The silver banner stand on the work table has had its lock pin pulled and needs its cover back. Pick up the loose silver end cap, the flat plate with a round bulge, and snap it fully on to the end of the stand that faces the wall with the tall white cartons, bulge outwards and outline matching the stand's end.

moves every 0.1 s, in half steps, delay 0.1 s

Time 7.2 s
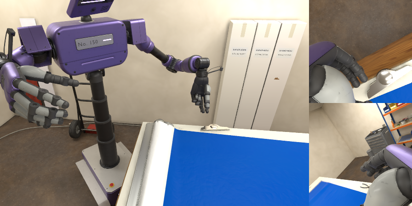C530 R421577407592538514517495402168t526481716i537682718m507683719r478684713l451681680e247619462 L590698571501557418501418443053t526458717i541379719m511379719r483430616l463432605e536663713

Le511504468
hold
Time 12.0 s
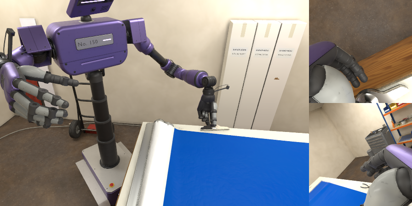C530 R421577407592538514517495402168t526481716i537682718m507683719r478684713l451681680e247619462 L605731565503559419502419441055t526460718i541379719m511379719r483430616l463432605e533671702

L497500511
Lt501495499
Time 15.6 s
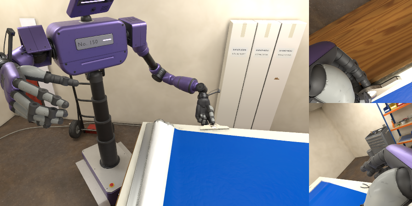C530 R421577407592538514517494402168t526481716i537682718m507683719r478684713l451681680e247619462 L605729567505500400500400500011t526438718i542400720m511400719r483430616l463432604e502688716

Lt503472490i497513495m499512494r500500495
Lt502474491r500500495l501499496
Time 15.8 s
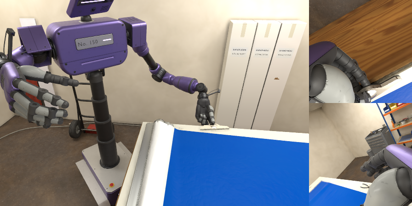C530 R421577407592538514517495402168t526481716i537682718m507683719r478684713l451681680e247619462 L605729567505500400500400500008t527435717i541401719m511400719r483430612l463431601e502688716

Lt502474491i497514495m499513495r500500495l501499496
Lt502480493i499510496m500510496r500499495l501499496
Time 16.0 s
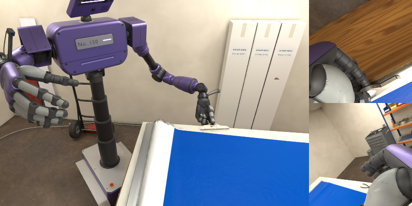C530 R421577407592538514517495402168t526481716i537682718m507683719r478684713l451681680e247619462 L605729566505500400500400500007t526435717i541401719m511401718r483430609l463430598e502688716

Rt522498499i501506498m500487500r500492501l500491505 Lt502482494i499509497m500509497r499499495l501499496
Ri501496501m500479501r499479504l497484508 Lr499499495l500499496
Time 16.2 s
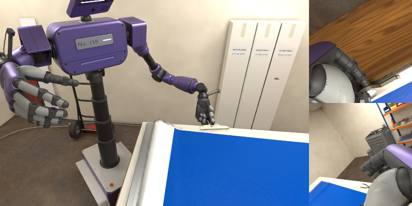C530 R421577407592538514517495402168t527481716i537683718m507683719r478684713l451680680e247619462 L605729567505500400500400500008t526435717i541401719m511401719r483429606l463430596e502688716

Rt518498499i502479506m499479501r496479504l495482509 Lr499499495l500499496
Rt511499499m499480500r492479502l495482507 Lt502479493i498510497m499510496r500499496l500499496
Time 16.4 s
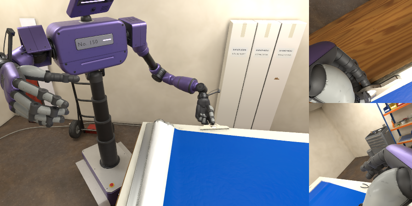C530 R421577407592538514517495402166t546480715i538678720m507666720r477669716l449668687e247619462 L605729567505500400500400500008t527435717i542401719m512401719r483429603l463429593e502688716

Rt510499499i500487503m500482500r495479501l496481506 Lr500498497l500499497
Rt513499499i500494501m500483500r499479500l497481505 Lr500498498l500499498
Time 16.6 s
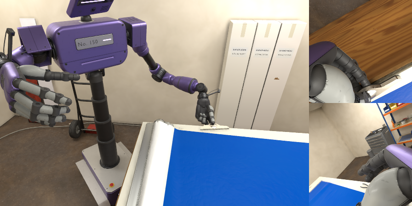C530 R421577407592538514517495402153t553479715i539664724m506654720r472656717l445657691e247619462 L605729567505500400500400500008t527435717i541401719m511401719r483429600l462428590e502688716

Rt515499498m500485500r502480499l498481504 Lt502477492i498511496m499510495r499498498l500499499
Rt519500497i500497501m500485500r503480498l499481503 Lr499497498
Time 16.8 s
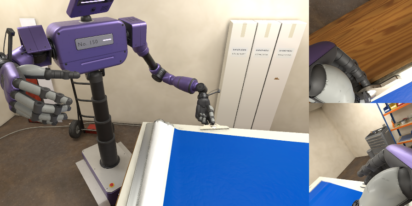C530 R421577407592538514517495402147t561477714i538659724m506643720r472642717l443644694e247619462 L605729567505500400500400500008t527435717i541401719m511401719r483427599l462427589e502688716

Rt521501496i499494501m501485500r503480497l501481502
Rt521500494i499496500m501488499r503481496l504482501
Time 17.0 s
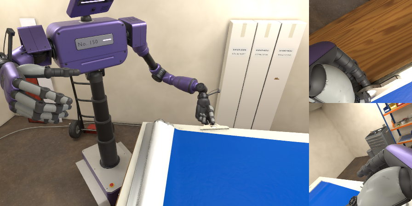C530 R421577407592538514517495402141t574478712i539658725m506633720r474628715l442631696e247619462 L605729567505500400500400500007t527435717i541401719m511401719r482426598l461427589e502688716

Rt521501494i500502500r502481495l506483500
Rt519501494i501507499r502481494l507484499 Lt502482494i498509496m499508496
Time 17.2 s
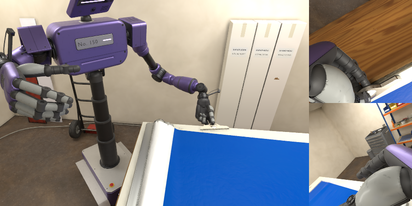C530 R421577407592538514517495402133t588479708i538651726m507625720r476616713l445619697e247619462 L605729567505500400500400500007t527435717i541401719m511401719r482425598l461427589e502688716

Rt517501494r502482493l507484498
Rt519502492r503482492l507484497 Li498509497
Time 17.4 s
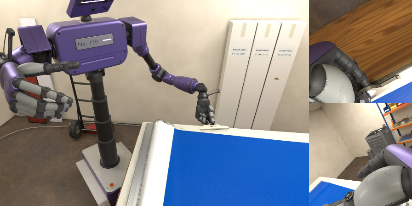C530 R421577407592538514517495402135t601479704i538657725m507624719r477603709l450608696e247619462 L605729567505500400500400500008t527435717i541401719m511401719r482425598l461427589e502688716

Rt520502491i500500499r503483491l507484496
R495496503t519502491i500499500r502484490l507484495
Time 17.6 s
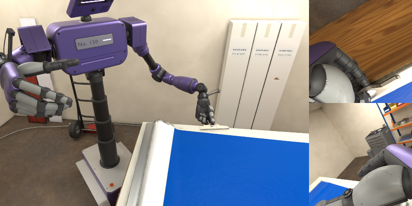C530 R421577407592538514517495402135t614481699i539659724m507624719r479591703l454597694e247619462 L605729567505500400500400500008t527435717i541401719m511401719r482425598l461427589e502688716

R493496504t517503491i500495500r502484490l506484494
Rt518504490i499489501r502485489l506485493
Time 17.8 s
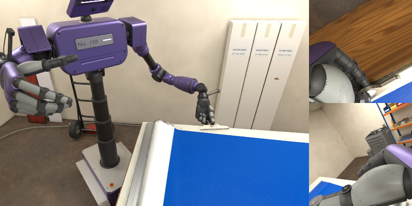C530 R421577407592538514517495402133t626482693i539658724m507624719r480580696l459587691e247619462 L605729567505500400500400500008t527435717i541401719m511401719r482425598l461427589e502688716

Rt518504489i499491500r502486488l505488494
Rt517504489i499492500r502486488l505491495
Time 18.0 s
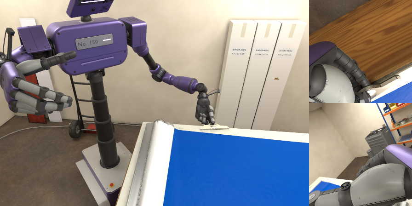C530 R420577407592538514517495402126t638485686i538650725m507624719r482570689l461577687e247619462 L605729567505500400500400500008t527435717i541401719m511401719r482425598l461427589e502688716

Rt517505487i500494499r502487487l504494495
Rt517506486i500493499r502488487 L499496503
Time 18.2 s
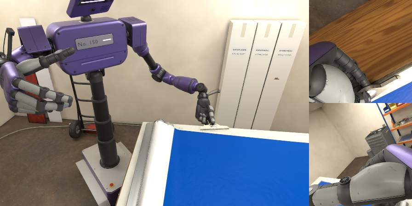C530 R420577407592538514517495402122t649487678i537646725m507624719r483562682l463571683e247619462 L605729567505500400500400500008t527435717i541401719m511401719r482425598l461427589e502688716

Rt515505487i500493499r502489486l504498497 L500484507
Rt511503490i500492499r501490486l504497496 L501470513
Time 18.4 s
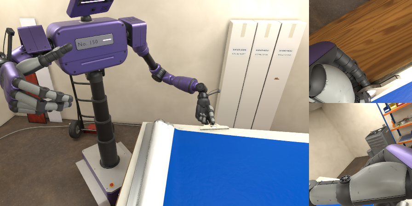C530 R420577407592538514517495402114t661492669i538641724m507624719r484554673l463568681e247619462 L605729567505500400500400500008t527435717i541401719m511401719r482425598l461427589e502688716

Rt511504490i500492499r501492487l504497496 L501456521t502480494i499510497m499510496
Rt513506487i500493498r501495489l504498496 L500450528500506496500t502478493i499511496m499511495
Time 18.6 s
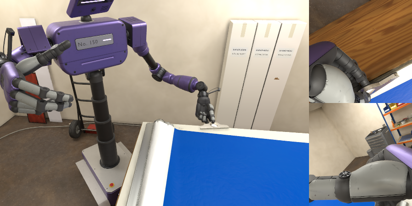C530 R420577407592538514517495402110t668493662i537636723m507624719r485548664l464565678e247619462 L605725568505500400500400500004t527433716i541402719m511401718r482425598l461427589e502687717

Rt514507485i499494498r500498492l504498496 L503454533500516484500t502479492i498511495m499511495
Rt513507484i499494498r500499493l504498496 L505456536499524475500
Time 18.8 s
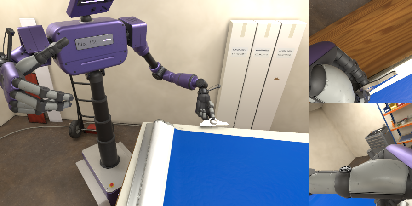C530 R420577407592538514517495402103t677498653i537631722m507624719r486545657l465563675e247619462 L605720571503501400498400499002t527431716i541403719m511403718r482425598l461427589e503685720

Rt512507483i500494498r500500493l504498496 L502460538498528473500t502478492i498511496m499512495
Rt511507484r500500493l505498495 L495462538500530472500t502479493i498512496
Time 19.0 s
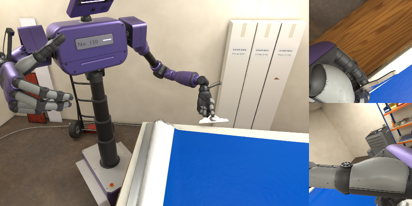C530 R420577407592538514517495402097t686503643i537627721m507624719r485545653l465561673e247619462 L605716575493501400487401499001t527430716i541403718m511403718r482425598l461427589e505682724

Rt509506486i500498499r500500494l505498495 L487462538500528472500
Rt508506487r500501494l505498495 L484462535501526474500
